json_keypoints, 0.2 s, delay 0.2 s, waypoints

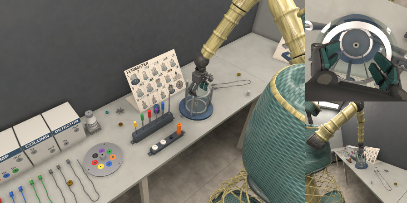R 622 -156 150, -1 0 -100, 7 100 0, 91. Base. Camera -48 782 1112, 56 -47 -68, -66 -75 -3
{"arm": {"points": [623.4, -156.4, 270.1, 617.8, -211.7, 150.1, 625.5, -100.8, 150.1]}, "base": [0.0, 0.0, 0.000]}

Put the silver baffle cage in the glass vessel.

{"arm": {"points": [621.9, -156.2, 269.2, 618.1, -201.3, 149.3, 624.0, -111.7, 149.1]}}
